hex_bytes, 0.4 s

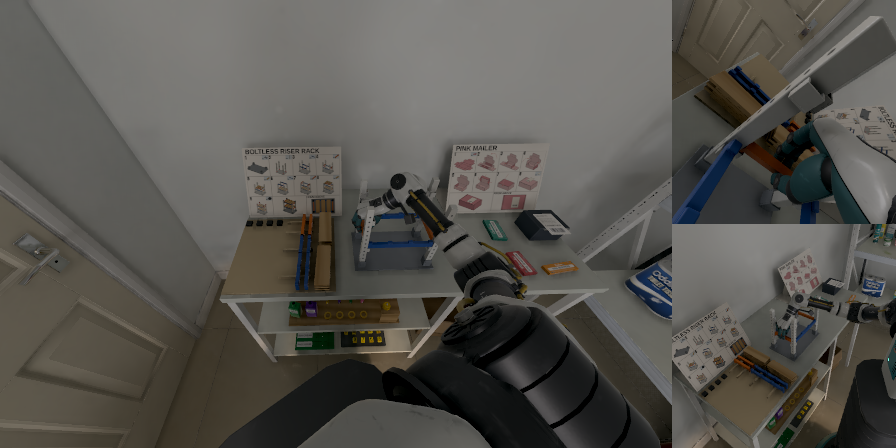R 96 579 548, -13 98 13, -99 -12 -4, 7, tips 15 35 124, 24 58 125, 7 57 125, -10 43 56, -22 42 51. Base. Camera 712, 0 71 70, 100 0 0

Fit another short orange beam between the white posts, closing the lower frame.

809845854A418157C4FFF800800800800800800800800800800800800800800800800800800
